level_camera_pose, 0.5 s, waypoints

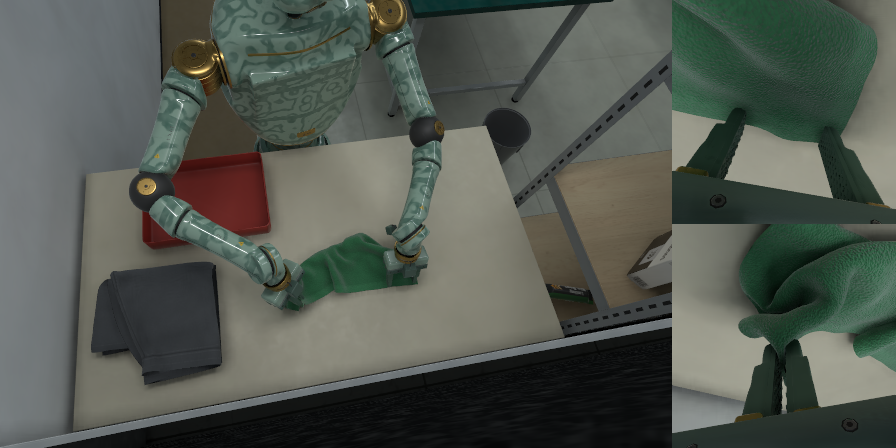R -39 1065 216, 35 92 -19, 48 0 88, 6. L 252 1118 284, 7 94 -33, 98 -1 18, 62. Base. Camera 1136, 5 93 37, 100 -6 0
R490766304535592481548500588006 L563780321507594467598499518062 B500500500

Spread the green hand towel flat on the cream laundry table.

R490766304534592481548500588006 L561780321507594467598499518052
